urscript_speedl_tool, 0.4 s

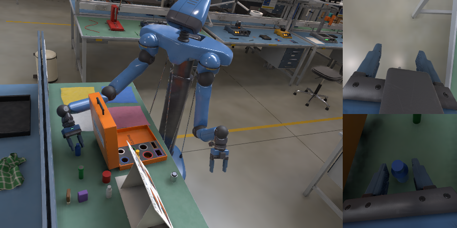R -333 1119 1165, 51 64 -57, -74 -1 -67, 47. L 478 1091 1106, 10 89 -45, -98 0 -21, 71. Base. Camera 1978, 11 56 82, 98 -18 0

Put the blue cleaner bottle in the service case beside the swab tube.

speedl(in_tool([0.001, -0.002, 0.010, 0.00, 0.00, 0.00]), a=5) # right
rq_move(127) # right
speedl(in_tool([0.000, 0.000, 0.000, 0.00, 0.00, 0.00]), a=5) # left
rq_move(62) # left
set_base([0.000, 0.000, 0.000])
